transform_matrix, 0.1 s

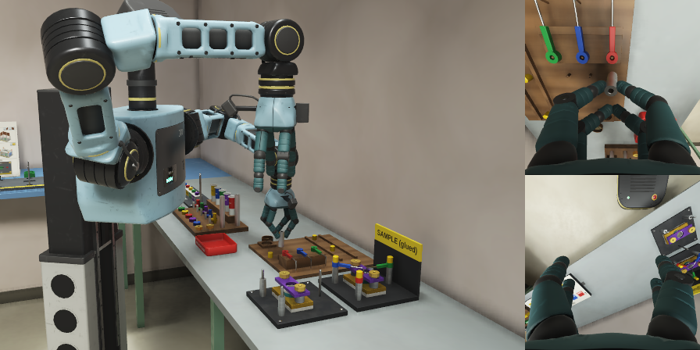R 388 -270 382, 0 0 -100, 0 100 0, 112, tips 19 -66 131, 19 66 131, -19 66 131, -19 -66 131. L 316 331 95, -5 8 -100, -85 -53 0, 10, tips 19 11 131, 19 -15 131, -19 -6 128, -19 6 128. Base. Camera 509 -1156 566, -16 97 -20, 99 16 1
right matrix: -1.000 0.000 -0.002 0.388 0.000 1.000 0.000 -0.270 0.002 0.000 -1.000 0.382; gripper: 0.112; thumb: 0.019 -0.066 0.131; index: 0.019 0.066 0.131; middle: -0.019 0.066 0.131; ring: -0.019 -0.066 0.131
left matrix: 0.527 -0.848 -0.049 0.316 -0.844 -0.530 0.080 0.331 -0.094 0.000 -0.996 0.095; gripper: 0.010; thumb: 0.019 0.011 0.131; index: 0.019 -0.015 0.131; middle: -0.019 -0.006 0.128; ring: -0.019 0.006 0.128
base: 0.000 0.000 0.000

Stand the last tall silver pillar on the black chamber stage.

right matrix: -1.000 -0.001 -0.002 0.389 -0.001 1.000 0.002 -0.271 0.002 0.002 -1.000 0.381
left matrix: 0.527 -0.848 -0.054 0.346 -0.844 -0.530 0.081 0.277 -0.097 0.002 -0.995 0.112; gripper: 0.000; thumb: 0.019 0.001 0.126; index: 0.019 0.003 0.124; middle: -0.019 0.003 0.124; ring: -0.019 -0.002 0.124
